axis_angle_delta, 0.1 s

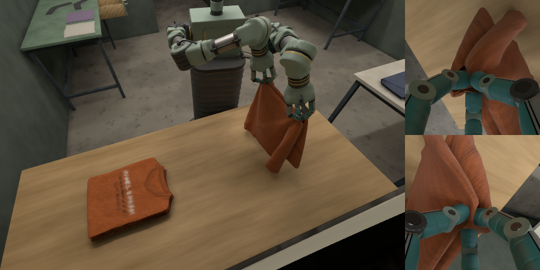R 456 147 368, -9 36 -93, -24 90 38, 4, tips 0 -12 145, 2 4 146, -13 3 143. L 681 205 369, 12 33 -94, 31 -91 -28, 3, tips 0 6 145, 6 -6 147, -12 -6 143. Base. Camera 1122 -182 893, -61 5 -79, 11 99 -2

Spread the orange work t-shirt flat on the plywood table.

right position: 0.0 0.0 0.0; rotation: 0.37 0.91 0.19 0.1; gripper: 2.6; thumb: 0.0 2.5 -1.6; index: -3.1 -2.1 -3.3; middle: 2.8 -1.2 -2.1
left position: 0.0 0.0 0.0; rotation: 0.89 -0.18 -0.42 0.1; gripper: 2.9; thumb: 0.0 -2.5 -1.9; index: -3.4 2.2 -3.3; middle: 2.7 1.4 -2.1
base: 0.0 0.0 0.0
